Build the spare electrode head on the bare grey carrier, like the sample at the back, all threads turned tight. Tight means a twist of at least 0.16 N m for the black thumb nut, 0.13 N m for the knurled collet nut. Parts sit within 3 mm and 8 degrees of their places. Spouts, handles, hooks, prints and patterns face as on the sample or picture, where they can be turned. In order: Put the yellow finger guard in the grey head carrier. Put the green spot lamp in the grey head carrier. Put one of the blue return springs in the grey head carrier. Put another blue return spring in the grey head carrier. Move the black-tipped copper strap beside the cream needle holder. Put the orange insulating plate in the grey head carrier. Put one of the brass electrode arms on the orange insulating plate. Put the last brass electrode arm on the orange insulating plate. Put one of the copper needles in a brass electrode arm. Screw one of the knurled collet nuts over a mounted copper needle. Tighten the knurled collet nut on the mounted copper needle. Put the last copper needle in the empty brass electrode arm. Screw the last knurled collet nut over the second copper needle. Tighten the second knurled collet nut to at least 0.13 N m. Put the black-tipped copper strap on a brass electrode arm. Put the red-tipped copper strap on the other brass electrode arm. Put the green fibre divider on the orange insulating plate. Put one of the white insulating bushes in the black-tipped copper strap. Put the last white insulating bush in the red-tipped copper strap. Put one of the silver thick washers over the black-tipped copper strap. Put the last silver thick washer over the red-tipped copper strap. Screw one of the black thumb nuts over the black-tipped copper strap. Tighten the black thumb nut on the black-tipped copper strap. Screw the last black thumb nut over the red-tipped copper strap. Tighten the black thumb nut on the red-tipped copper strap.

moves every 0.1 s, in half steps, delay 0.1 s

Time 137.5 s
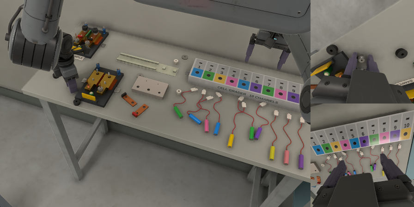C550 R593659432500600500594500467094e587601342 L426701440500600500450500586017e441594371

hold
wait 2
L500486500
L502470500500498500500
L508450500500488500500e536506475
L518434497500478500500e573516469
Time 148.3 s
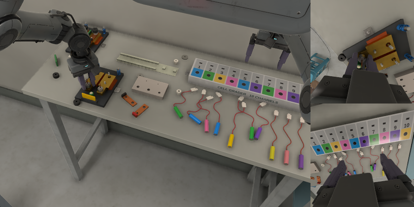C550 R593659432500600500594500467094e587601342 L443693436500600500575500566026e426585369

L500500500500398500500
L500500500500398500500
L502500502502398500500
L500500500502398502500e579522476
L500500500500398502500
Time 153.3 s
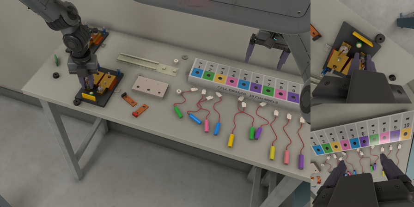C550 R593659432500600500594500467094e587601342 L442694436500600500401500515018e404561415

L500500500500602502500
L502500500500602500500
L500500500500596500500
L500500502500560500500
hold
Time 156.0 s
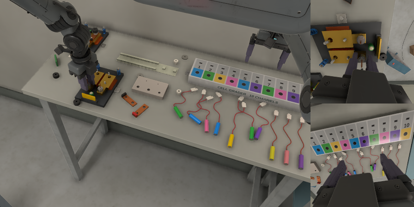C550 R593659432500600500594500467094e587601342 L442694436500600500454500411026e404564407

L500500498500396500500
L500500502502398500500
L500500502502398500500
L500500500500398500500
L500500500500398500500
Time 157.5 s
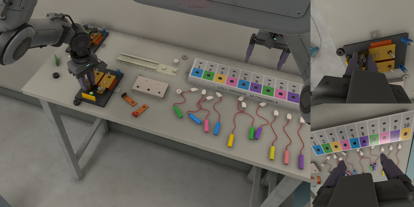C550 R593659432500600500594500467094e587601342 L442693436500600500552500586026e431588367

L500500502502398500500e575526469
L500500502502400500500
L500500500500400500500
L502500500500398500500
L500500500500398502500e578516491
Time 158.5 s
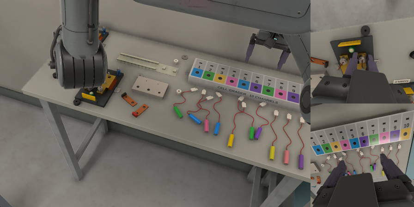C550 R593659432500600500594500467094e587601342 L442694436500600500421500562026e465596361

hold
L500500500500502500488
hold
hold
hold
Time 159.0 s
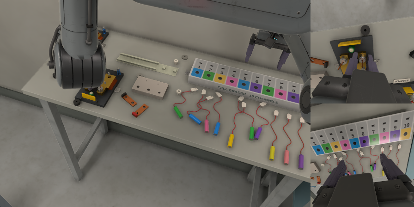C550 R593659432500600500594500467094e587601342 L443694436500600500422500562026e464596360

hold
hold
hold
hold
hold
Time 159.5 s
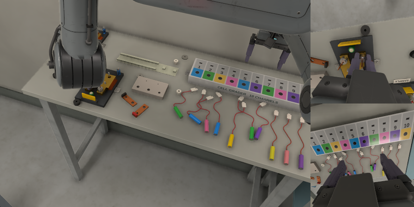C550 R593659432500600500594500467094e587601342 L443694436500600500422500562017e464596360

L498498500500546500500e459492498
L498498500500592500500
L496500501500606500500
L502500502500608500500e411480511
L502498500500608500500
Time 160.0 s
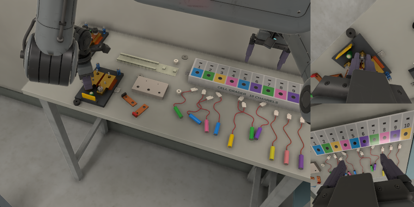C550 R593659432500600500594500467094e587601342 L443694436499600500486499599017e446593361

L500500500500606500500
L500500502500606500500e415470535
L500498500498606500500
L500498500498606500500
L500500500500606500500
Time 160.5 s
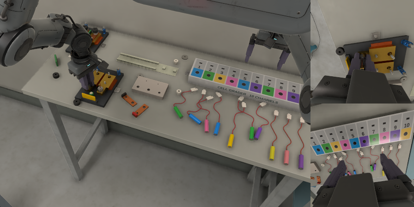C550 R593659432500600500594500467094e587601342 L443694436499600500571500570017e427586368

L500500500500606500500
L500498500498606500500
L500500502498608500500
L500500502500608500500
L500500500500606500500
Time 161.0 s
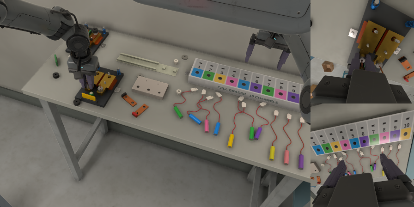C550 R593659432500600500594500467094e587601342 L442694436500600501594500465017e410575386

L500500500500606500500
L500500500500606502500
L500500500500606502500
L502500500498608500500
L500500500498608500500
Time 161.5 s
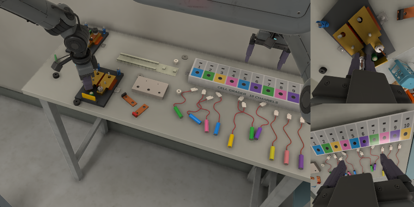C550 R593659432500600500594500467094e587601342 L442694436500600500518500402017e405568399

L500500500500606500500
L500500500500606500500
L500500500500608502500
L500500500500608502500
L500500500500606500500
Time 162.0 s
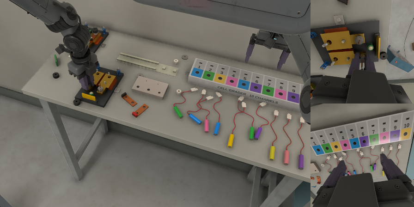C550 R593659432500600500594500467094e587601342 L442694436500600500432500426017e404564407

L500500500500606500500
L500500500500608500500
L502500500500608500500
L502500500500608500500
L502500502498602500500
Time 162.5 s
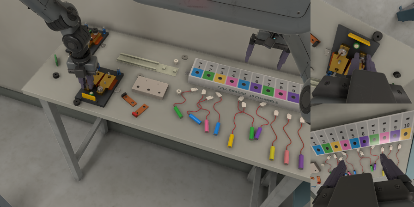C550 R593659432500600500594500467094e587601342 L442694436500600501404500529019e404561415

L504500501498564500500
L502500500500522500500
hold
hold
hold
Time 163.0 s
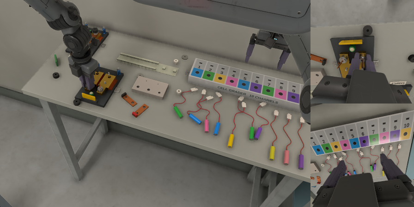C550 R593659432500600500594500467094e587601342 L443694436500600500416500555017e405560417

hold
L496498499
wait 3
L496500499500534502500
L496500499500568502500
L500498498500578500500
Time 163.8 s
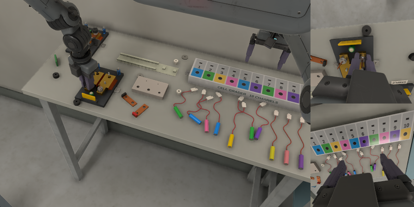C550 R593659433500600500594500467094e587601342 L442694436499600501427499569018e405560418

L502498500500576500500
L502500500498548500500
hold
hold
hold
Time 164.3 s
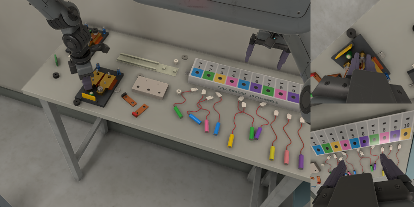C550 R593659433500600500594500467094e587601342 L442694436499600500463500593018e405559419

hold
L504500499
hold
L504500499
hold
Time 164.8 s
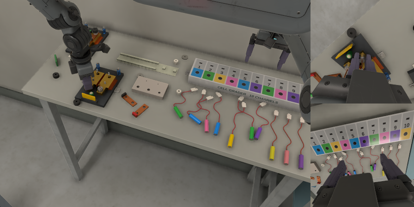C550 R593659433500600500594500467094e587601342 L442694436499600500463500593018e405559419

hold
hold
L502500500500502500510
L502500500500502500508
hold
hold
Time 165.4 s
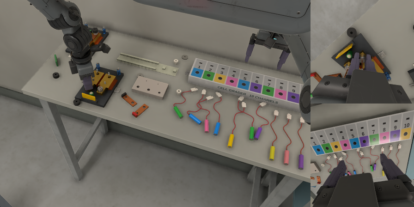C550 R593659433500600500594500467094e587601342 L442694436499600500463500593019e405559420

hold
hold
hold
L498500500
L498500500500476500500
L500500500502438498500
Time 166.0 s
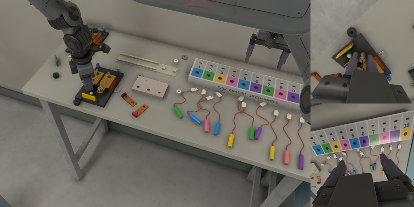C550 R593659432500600500594500467094e587601342 L442694436499600500457500590026e405559419

L500500498502412498500
L500500498500402500500
L500500500500402500500
L500500502500404500500
L500500500500404500500
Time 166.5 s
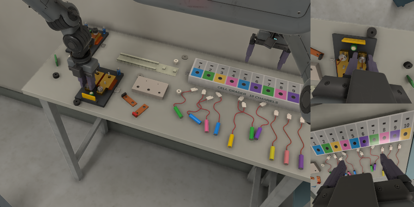C550 R593659432500600500594500467094e587601342 L442694436500600500403500523026e404561415

L502500500500402500500
L500500500500402500500
L498500500500402500500
L500500500502402500500
L502500500502402500500
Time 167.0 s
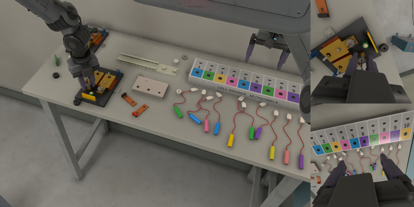C550 R593659433500600500594500467094e587601342 L442694435500600500424500435026e404563409

L502500500500404500500
L500500502500404500500
L500500500500424500500
L498500500500464500500
L500500500
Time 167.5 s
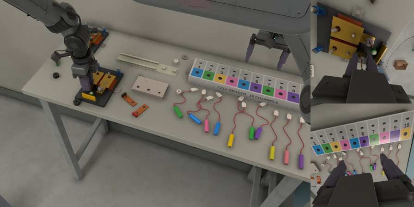C550 R593659432500600500594500467094e587601342 L442694435500600500486500401026e404566404

hold
hold
L500500500500500500488
hold
hold
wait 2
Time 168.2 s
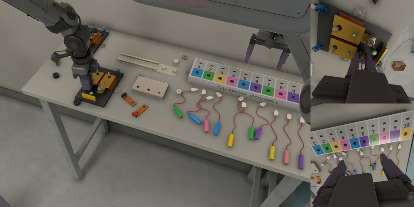C550 R593659432500600500594500467094e587601342 L442694436500600500486500401018e404566404

hold
hold
hold
L500500500500534500500
L500500500500568500500
L504500499500580500500
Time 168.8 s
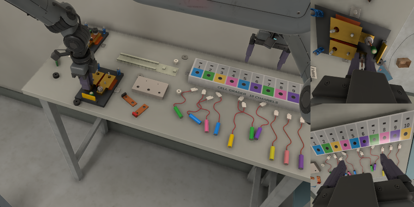C550 R593659433500600500594500467094e587601342 L442694436500600500462500407018e404565406

L502500500500576500500
L500500500500546500500
L498500500500516500500
hold
hold
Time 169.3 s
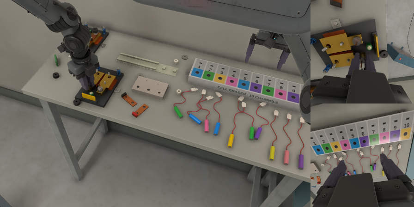C550 R593659432500600500594500467094e587601342 L443694435500600500432500427017e404563408

hold
hold
hold
L498500502
hold
hold
L498500502500500500510
L498500502500500500509
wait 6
L500500500500520500500
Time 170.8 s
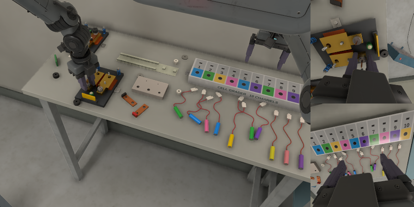C550 R593659432500600500594500467094e587601342 L442694436500600500432500427026e404563409

L500500500500554500500
L500498500500578500500
L500500502500586500500
L500500500500586500500
L500500500500584500500
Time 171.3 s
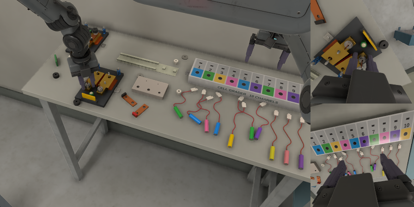C550 R593659432500600500594500467094e587601342 L442694436500600500404500471026e404562412

L502500500500564500500
L506500499500532500500
L506500497
hold
hold
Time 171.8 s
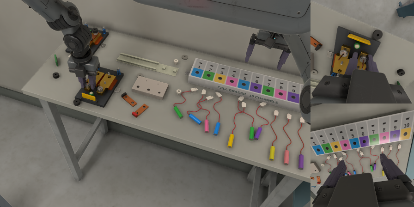C550 R593659432500600500594500467094e587601342 L443694436500600501402500517026e404561415

hold
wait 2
L502500498
hold
L502500500
hold
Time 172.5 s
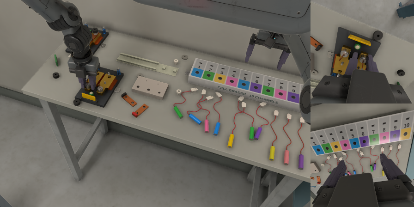C550 R593659432500600500594500467094e587601342 L443694435500600500401500517026e404561415

hold
hold
L502500500
hold
hold
hold
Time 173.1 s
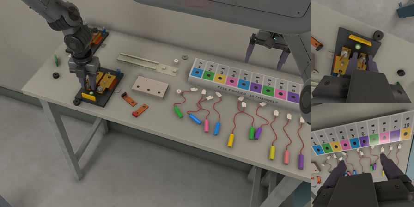C550 R593659432500600500594500467094e587601342 L444694435500600500401500517026e404561415

L498500500500500500505
L496498501
L496484501
L500466500500498500500
L512444498500488500500
L529432494500474500500
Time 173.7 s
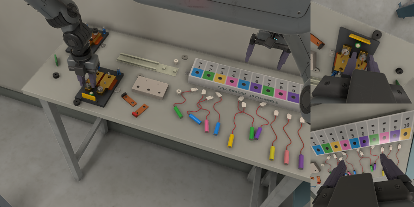C550 R593659432500600500594500467094e587601342 L444688435500600500401500515031e401556415

L560454486500456500500
L585486477498442500500
L599510473498436500500
L595522477500434500500
L588538479500436500500
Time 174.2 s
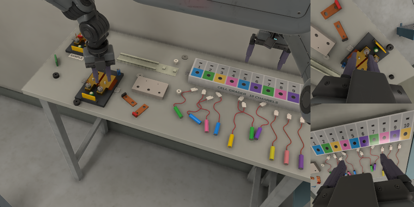C550 R593659432500600500594500467094e587601342 L463682430500600500406500467031e407565413

L578550483500440500500
L560544484500454500500
L539530490500470500500
L518514497500486500500
hold
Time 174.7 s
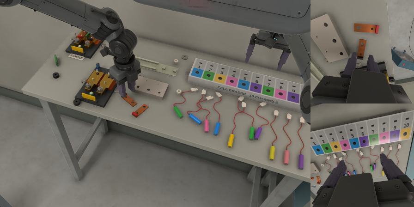C550 R593659432500600500594500467094e587601342 L480692426500600500428500430031e417579407

L500500498
hold
L500502500
L500514500
L502528500
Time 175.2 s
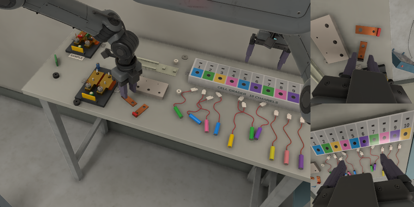C550 R593659432500600500594500467094e587601342 L480692426500600500429500430031e417579407

L502536498
L500536500
L500526500
L500516502
hold
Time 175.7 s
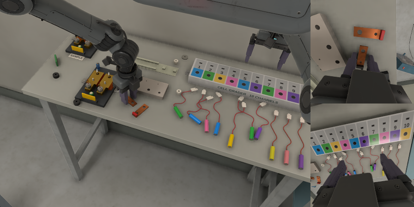C550 R593659432500600500594500467094e587601342 L480701426500600500428500430031e421582407

L500502500
hold
hold
hold
L500500500500500500485
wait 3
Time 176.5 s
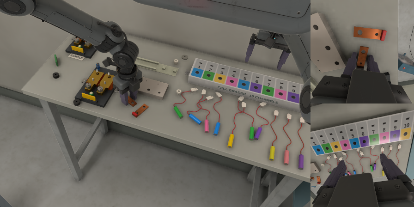C550 R593659432500600500594500467094e587601342 L480702426500600500429500430024e422583407

hold
hold
L500500500500500500496
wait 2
L500486500
L498470500500496500500
L493462505500466500500
L488460511500436500500e479490465
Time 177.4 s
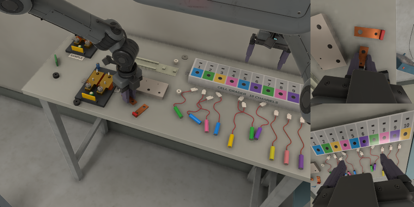C550 R593659432500600500594500467094e587601342 L480699426500600500429500429020e420582406

L481466516500422500500
L472474522500420500500
L467478527500418500500
L467480529500418500500
L467484529500420500500
